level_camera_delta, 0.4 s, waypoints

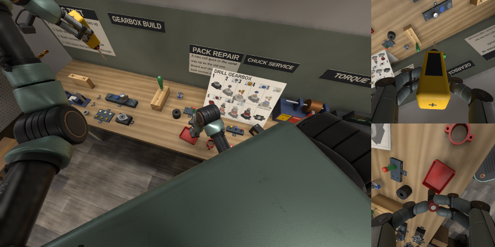R 38 654 342, -20 95 26, 5 27 -96, 8, tips 0 -15 129, 12 8 130, -12 12 131. L -338 234 488, 15 78 60, -74 -32 60, 36, tips 0 27 145, 12 -26 146, -12 -26 146. Base. Camera 819, 0 87 49, 100 0 0

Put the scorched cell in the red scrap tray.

R490556520462501478492t500505498i500498498m500491494 L500500501500500500485t500473490i500521493m500520494 B500500500
